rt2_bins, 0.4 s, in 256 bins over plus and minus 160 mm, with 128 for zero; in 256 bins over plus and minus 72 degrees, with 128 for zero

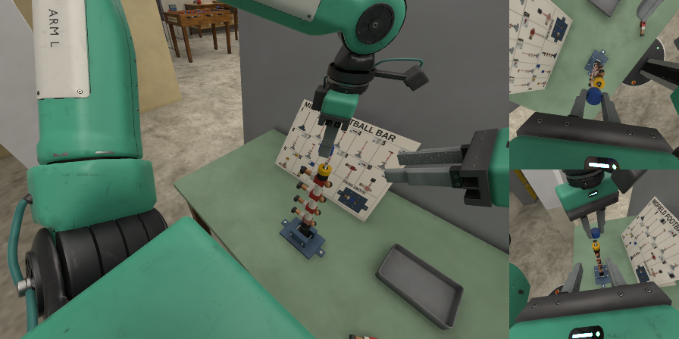R 437 31 398, 7 81 -59, 100 -8 0, 46. L 458 159 363, 0 0 -100, -96 -26 0, 29. Base. Camera 115 53 607, 54 48 -69, 66 -75 0

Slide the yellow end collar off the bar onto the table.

0 135 186 88 128 128 128 149 152 174 88 128 128 121 202 128 128 128
